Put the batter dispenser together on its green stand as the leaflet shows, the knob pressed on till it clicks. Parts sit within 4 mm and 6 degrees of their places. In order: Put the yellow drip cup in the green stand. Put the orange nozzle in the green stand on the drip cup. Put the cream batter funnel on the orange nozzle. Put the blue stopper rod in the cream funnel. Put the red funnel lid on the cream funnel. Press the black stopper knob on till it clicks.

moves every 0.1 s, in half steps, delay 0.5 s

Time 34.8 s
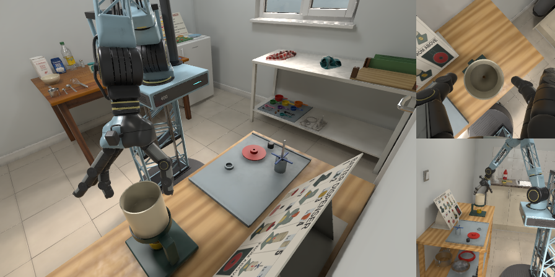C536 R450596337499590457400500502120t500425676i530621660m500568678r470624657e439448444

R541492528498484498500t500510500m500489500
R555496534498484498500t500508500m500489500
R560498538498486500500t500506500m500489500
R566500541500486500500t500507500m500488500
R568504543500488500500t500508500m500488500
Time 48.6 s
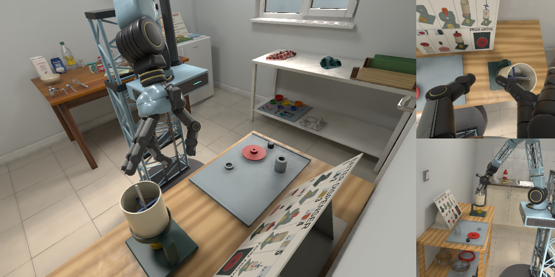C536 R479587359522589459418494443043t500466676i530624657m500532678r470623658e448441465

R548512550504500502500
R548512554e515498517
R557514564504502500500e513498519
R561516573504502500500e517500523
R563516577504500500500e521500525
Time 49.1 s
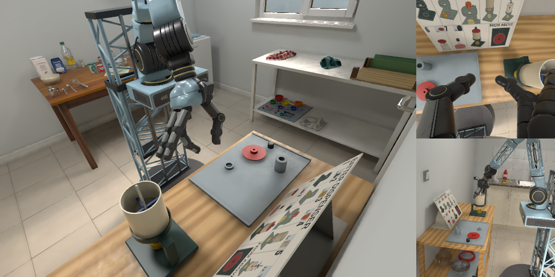C536 R494591373521590462418496444043t500466676i530624657m500532678r470623658e454441471

R561516577504500500500e521500525
R553514572504500500500e519500521
R545514566504502500500e517500519
R542514562504502500500e517502517
R542518560504500500500
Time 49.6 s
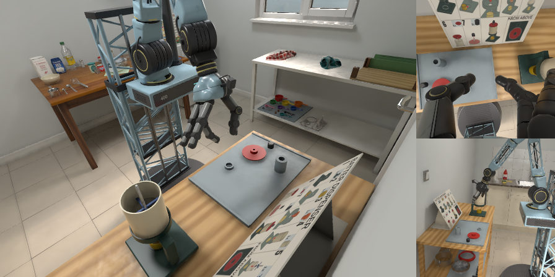C536 R509594390520591464417496444043t500466676i530624657m500532678r470623658e459441477

R544524562504500500500
R545530566504500500500
R547546568504502500500
R547562568506502500500
R542580560506500500500
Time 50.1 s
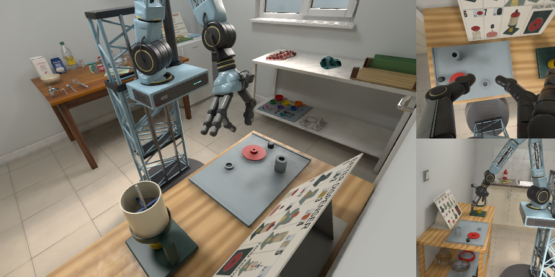C536 R522598407519592466417497445043t500466676i530624657m500532678r470623658e465441483

R532590547506500500500
R521598533506500500500
R513600521506500500500
R506584510
R502558504504500500500
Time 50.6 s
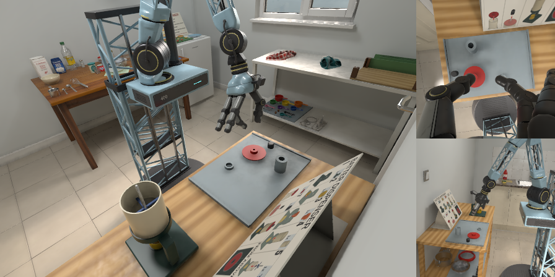C536 R535611425518594470416498446043t500466676i530624657m500532678r470623658e485447488

R498530500
R498512498
hold
R500500500
hold
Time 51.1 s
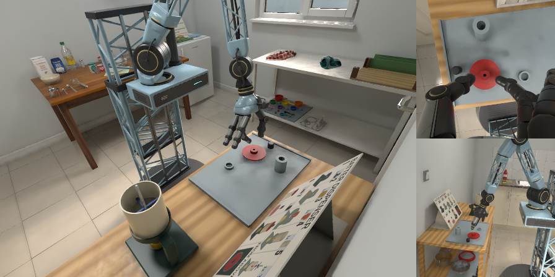C536 R539635431517595473416500446043t500466676i530624657m500532678r470623658e508461482

hold
R500516502
R500532502498502500500e538528508
R500538500e544534510
R500532500e536528503
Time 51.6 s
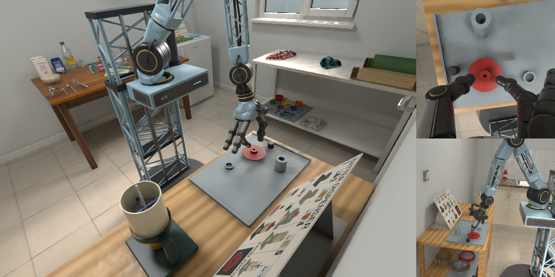C536 R539637431517595474416500446043t500466676i530624657m500532678r470623658e509462481

R498526498e528524497
R500522500e522520497
R500514500e514514499
R500506500
hold
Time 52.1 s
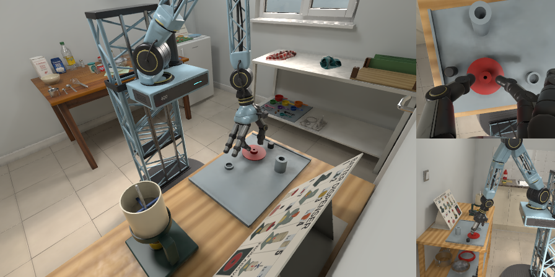C536 R539644431516595473415500447043t500466676i530624657m500532678r470623658e516468481

hold
R500502500500500500500t500504500m500496500
Rt500507500m500493500
Rt500510500m500489500
Rm500493500
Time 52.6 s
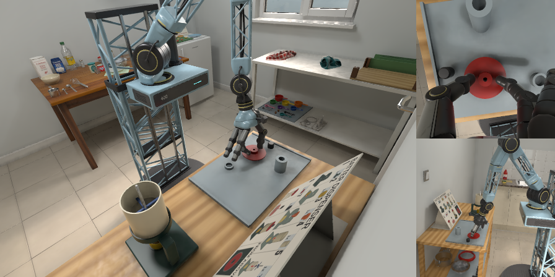C536 R539647431517595473415500447043t500466676i530624657m500532678r470623658e519471481

Rt500504499i500499501m500495498r500501499
Rt500505498i500495504m500491497r500497502
Rt500507497i500493506m500488495r500493506
Ri500493506m500488496r500491507
Rt500508498i500492506m500487496r500493505
Ri500492506r500494504
